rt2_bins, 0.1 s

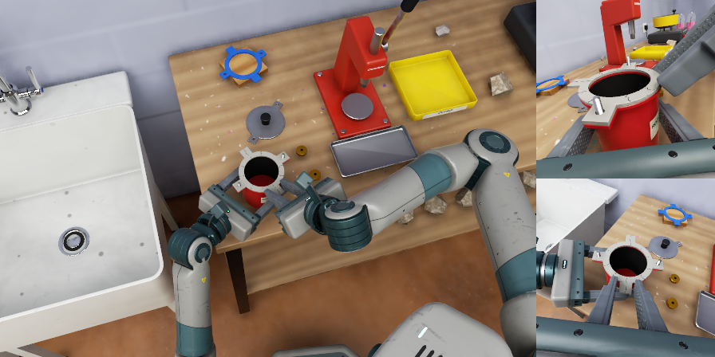R 508 100 112, 61 37 -70, 51 -86 0, 30. L 577 115 43, 69 -67 -25, -70 -72 0, 89. Base. Camera 76 168 1055, 44 -5 -90, -9 -100 1

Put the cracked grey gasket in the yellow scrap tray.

0 128 128 128 128 128 128 254 128 128 128 128 128 128 98 128 128 128
